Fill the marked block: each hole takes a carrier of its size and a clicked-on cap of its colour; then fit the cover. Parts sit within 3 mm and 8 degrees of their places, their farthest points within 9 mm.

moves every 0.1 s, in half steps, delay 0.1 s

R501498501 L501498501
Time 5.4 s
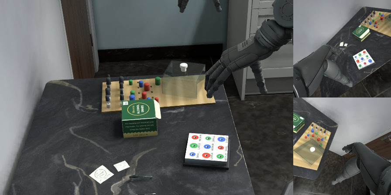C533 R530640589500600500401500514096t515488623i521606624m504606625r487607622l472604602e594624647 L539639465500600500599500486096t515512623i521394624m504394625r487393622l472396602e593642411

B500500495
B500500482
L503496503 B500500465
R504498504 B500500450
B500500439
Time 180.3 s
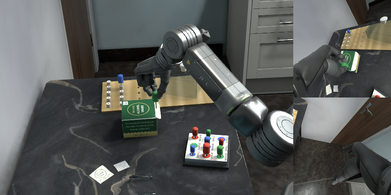C533 R557640632500600500412500547096t515488623i521606624m504606625r487607622l472604602e637624664 L495665503496600501570503429010t514466624i524442626m506440625r490458556l478458551e559655436

L582512415
L576530420501502499500
L567544431501502499500
L545550455501500499500e566546477
L525542477t502490497r500499500e539532488
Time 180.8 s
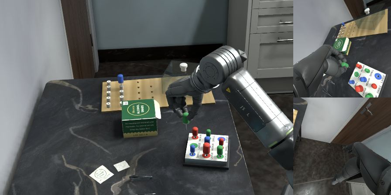C533 R557640632500600500412500547096t515488623i521606624m504606625r487607622l472604602e637624664 L514671484496600503569504428010t514466624i524442626m506440625r490458556l478458551e579668423

L509524495t502491498i499506498
L504508499500500500500t502492498i499505498m500504498
hold
hold
hold
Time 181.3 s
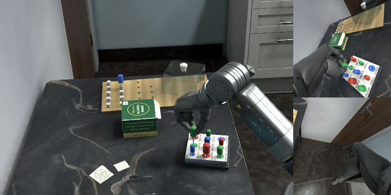C533 R557640632500600500412500547096t515488623i521606624m504606625r487607622l472604602e637624664 L516677481496600503570505429010t515467625i524442626m507441625r490457556l478458551e585673422

L501500501
L501502501
L504506502
L504506502
L503508500
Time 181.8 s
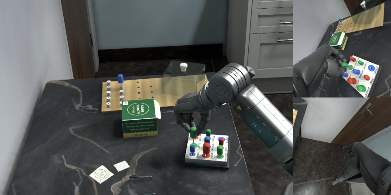C533 R557640632500600500412500547096t515488623i521606624m504606625r487607622l472604602e637624664 L517678481497600503570505429010t515467625i524442626m507441625r490457556l478458551e585673422

L501508501
L503510500
L503510500
L503508500
L501506501
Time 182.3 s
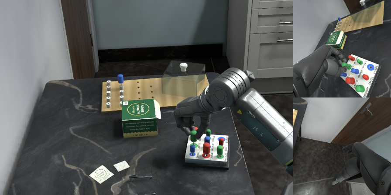C533 R557640632500600500412500547096t515488623i521606624m504606625r487607622l472604602e637624664 L517681481497600503570505429010t515467625i524442626m507441625r490457556l478458551e587674421

L501506501
hold
L503502500t501495499i499502499m500502499
Lt500499500i500501500m500501500
L503500500t500501500i500499500m500499500
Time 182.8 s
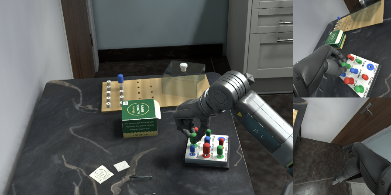C533 R557640632500600500412500547096t515488623i521606624m504606625r487607622l472604602e637624664 L517683481497600503570505429011t515467625i524442626m507441625r490457556l478458551e588674421

Lt500501500i500498500m500498500
Lt500502500i500498500m500497500
Lt500503500i500497500m500497500
Lt500505500i500493500m500494500r500502503l500502502
Li500494500m500496500r500503504l501503503
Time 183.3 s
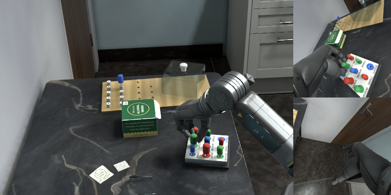C533 R557640632500600500412500547096t515488623i521606624m504606625r487607622l472604602e637624664 L517683481497600503570505429018t515470625i524438626m507437625r490457556l478458551e588674421

Lt500502499r500502507l500502505
hold
Li499500500r500500504l500500502
Lr500500502l501500502
L501496501r500500502
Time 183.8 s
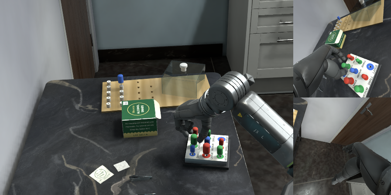C533 R557640632500600500412500547096t515488623i521606624m504606625r487607622l472604602e637624664 L517683481497600503570505429025t515473624i524433626m507434625r490460564l478461556e588674421

Lr500500502
Ll500500502
L503496500
L503486500
L503474503
L494462514500502500500
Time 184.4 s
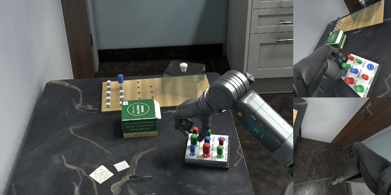C533 R557640632500600500412500547096t515488623i521606624m504606625r487607622l472604602e637624664 L516681481496600503570505429025t515473624i523433626m507434625r490460566l479461559e588674421

L485456531
L467464556500502500500
L452480581500502500500
L443494594
L442498599500504500500
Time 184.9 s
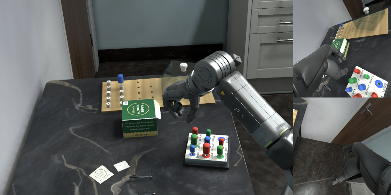C533 R557640632500600500412500547096t515488623i521606624m504606625r487607622l472604602e637624664 L509674493497600503569504427025t515473624i523433626m507434625r490460566l479461559e576667425

L440498597
L440496600501504501500e423456558
L440496597e427458560
L443496597500502503500e431460567
L440500597500502503500e431464576
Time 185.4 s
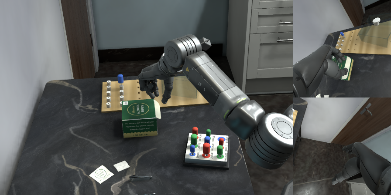C533 R557639632500600500412500547096t515488623i521606624m504606625r487607622l472604602e637624664 L493674518498600504567504426025t515473624i523433626m507434625r490460566l479461559e557656438

L440498597501504501500e435466580
L440496597501504501500
L440494597
L442494596500502503500
L440496597500502503500
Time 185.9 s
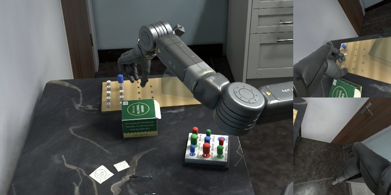C533 R557640632500600500412500547096t515488623i521606624m504606625r487607622l472604602e637624664 L478674542498600504564504424025t515473624i523433626m507434625r490460566l479461559e541648459

L442502596501504501500e461490608
L446508589e467496608
L458514569500502503500e479502586
L473522544500502503500
L488518519
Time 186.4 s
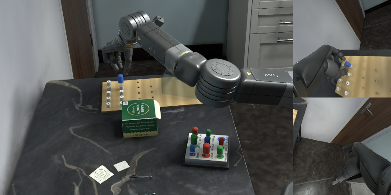C533 R557640632500600500412500547096t515488623i521606624m504606625r487607622l472604602e637624664 L465677563497600503562504422025t515473624i523433626m507434625r490460566l479461559e532646484

hold
L500498500
hold
hold
L501504499493502498500
L501512499486502497500
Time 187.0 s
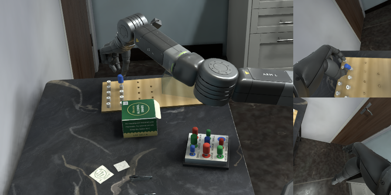C533 R558640632500600500412500547096t515488623i521606624m504606625r487607622l472604602e637624664 L464679565497600504562505422025t515473624i523433626m507434625r490460566l479461559e531647487

L501518499487500498500
L503518500t500498500i500504499m500503500
L503514497t500496500i500506499m500505500
L503508497i500506500
Lt500497500m500505500
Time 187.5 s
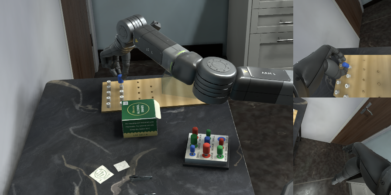C533 R557640632500600500412500547096t515488623i521606624m504606625r487607622l472604602e637624664 L464683564498600497562499421020t515471624i523437625m507436625r490460566l479461559e531648489

Lt500497500i500504500m500505500
Lt500497500i500506500m500505500
Lt500501500i500504500m500505500
Lt500499500i500501500m499501500
L503496500t501493498i499502498m499502498r500500499l500500499
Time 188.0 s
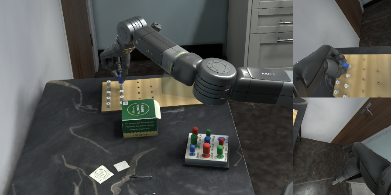C533 R558640632500600500412500547096t515488623i521606624m504606625r487607622l472604602e637624664 L464684564498600497562499421012t515470624i524442626m507443626r490460566l479461559e531648489

L503486500t501487497i499503498m499502498r500500497l501500497
L503472500t501487496i499505498m500504498
L507456496501502501500t501489497i499506498r500500497l501499497
L513446488501506501500i499507498m500505498r500500497l501499498
L531436468500508500500r500500497l500500498e511476473
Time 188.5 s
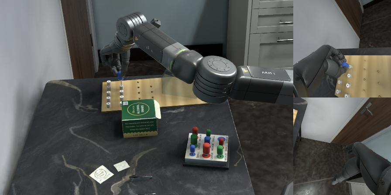C533 R557640632500600500412500547096t515488623i521606624m504606625r487607622l472604602e637624664 L464679564498600497562499421010t515467624i524441625m506443625r490460563l479461556e531646489

L550432448501508499500r500500497l500500498e519476441
L569440427503508500500e525484410
L578460416503508500500r500499497l500499498e529500399
L580478413501508499500e534512399
L582490412501510499500e540518402
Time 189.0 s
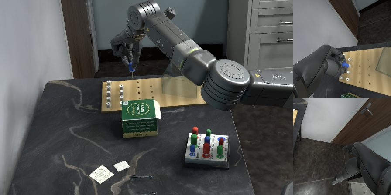C533 R558640632500600500412500547096t515488623i521606624m504606625r487607622l472604602e637624664 L476666551497600499556501417010t515467624i524442626m506443625r490460559l479460553e536642472

L583498413501510499500r499499498l500499499
L585498412501508499500
L586500411501508499500
L583502411501508499500
L583504413501510499500r500498499l500499499
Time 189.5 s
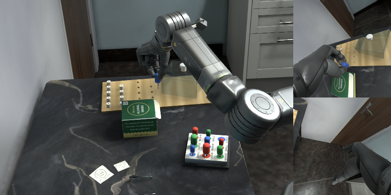C533 R557640632500600500412500547096t515488623i521606624m504606625r487607622l472604602e637624664 L496665529497600501550502413010t515467624i524442626m506443625r490458557l478459552e548649448

L583506413500510497500
L585508412500510497500
L585510412501510499500
L585512412501508499500
L583516413501508499500e582554453
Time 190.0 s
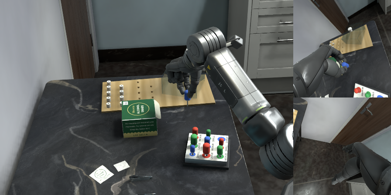C533 R557640632500600500412500547096t515488623i521606624m504606625r487607622l472604602e637624664 L516667507497600503543504410010t515467624i524442626m506443625r490457556l478458551e566660430

L578524416501510499500e582560461
Re493506501 L570530426501510499500e576562473
Re503496500 L553532445501508499500
L534530468501508499500
L515522486
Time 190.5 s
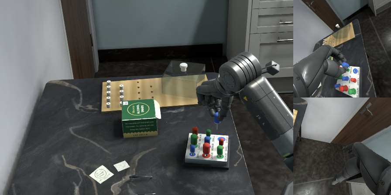C533 R557639632500600500412500547096t515488623i521606624m504606625r487607622l472604602e637624664 L534674488497600505536505407010t515467624i524442626m506443625r490457556l478458551e586674421

hold
hold
hold
hold
L503500500
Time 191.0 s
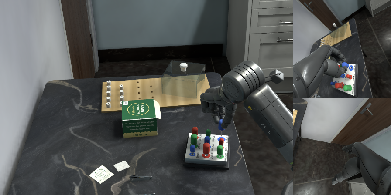C533 R557640632500600500412500547096t515488623i521606624m504606625r487607622l472604602e637624664 L535677486498600505534505406010t515467624i524442626m506443625r490457556l478458551e589676421

L503504500
L504506499
L504506499
L503506500
L501508501
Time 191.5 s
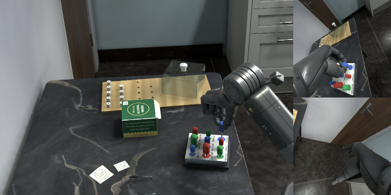C533 R557640632500600500412500547096t515488623i521606624m504606625r487607622l472604602e637624664 L536678486498600505534505406010t515467624i524442626m506443625r490457556l478458551e590677421

L501508501
L503510500
L503508500
L503508500
L501506501
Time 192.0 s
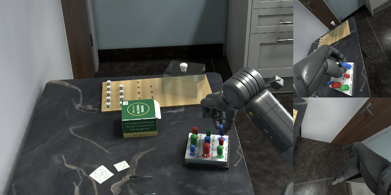C533 R557640632500600500412500547096t515488623i521606624m504606625r487607622l472604602e637624664 L535681486498600505534505406010t515467624i524442626m506443625r490457556l478458551e591677420

hold
L503500500t500495499i499504499m500502500
L503500500t500500501i500501500m500501500
L503500500t500501500i500499500m500499500
Lt500501500i500498500m500498500
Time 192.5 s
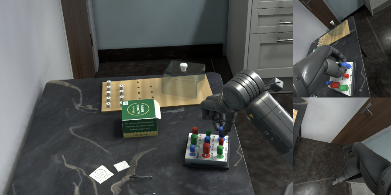C533 R557640632500600500412500547096t515488623i521606624m504606625r487607622l472604602e637624664 L535682486498600505534505406011t515468624i524441626m506443626r490457556l478458551e592678420

Lt500501499i500497500m500497500
Lt500502500i500497500m500497500
Lt500505500i500494500m500493500r500502504l500502503
Lt500503500r500501503l500501503
Lr500502506l500501503
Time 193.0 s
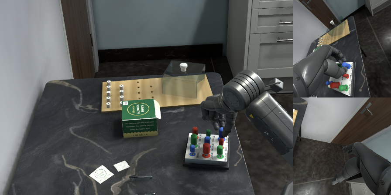C533 R557640632500600500412500547096t515488623i521606624m504606625r487607622l472604602e637624664 L535683486498600505534505406019t515471624i524437626m506438625r490457556l478458551e592678420

L501496501l501502504
L501484501r500500504
L501470504t500502501i500498500m500498500r500500503l500500503
L498450518500498500500t500506501i500494500m500494500l500500502
L492436538500496500500t501505500r500500502
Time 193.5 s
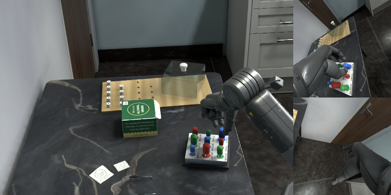C533 R557640632500600500412500547096t515488623i521606624m504606625r487607622l472604602e637624664 L535680486498600505534505406025t514473624i524433626m506433626r490459563l478461557e591677420

L484438567r500500501l501501502
L476450594500496500500r500501501
L471470609500496500500t500501500r500501501
L471484612500496500500
L472494614
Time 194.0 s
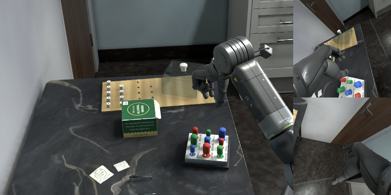C533 R557640632500600500412500547096t515488623i521606624m504606625r487607622l472604602e637624664 L530668504498600504537505407036t515478624i524428626m506428626r490460566l479461559e574665426

L471498615501496501500
L471498615501496501500e430448563
L471498615501496501500
L470496614500496503500
L470498614501496501500
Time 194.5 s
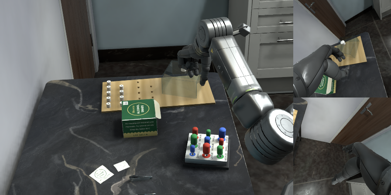C533 R557640632500600500412500547096t515488623i521606624m504606625r487607622l472604602e637624664 L523668532499600504540504408036t515479625i524428626m506428626r490460566l479461559e555652440

L470500611501496501500
L473502602501496501500
L481506581501496501500e465474568
L487506556501496501500
L492502527
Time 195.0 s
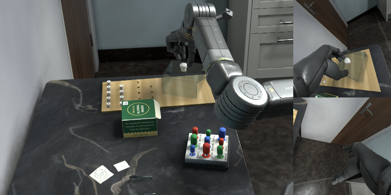C533 R557640632500600500412500547096t515488623i521606624m504606625r487607622l472604602e637624664 L516669558499600504543504410036t515479625i524428626m506428626r490460566l479461559e541644460

hold
L500498500
hold
hold
L506504500
L508512500
